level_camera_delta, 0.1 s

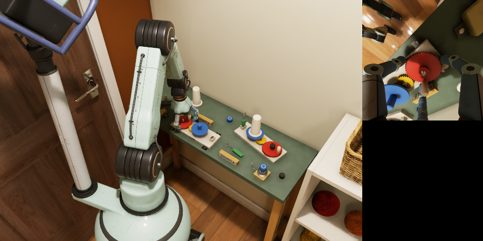R -73 1068 1007, 2 100 1, 39 -2 92, 81, tips 0 -47 146, 44 24 146, -42 24 146. Camera 1100, -6 73 69, 100 8 0

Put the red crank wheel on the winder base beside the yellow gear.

R507474494500500500483t500510500i491496500m508495500
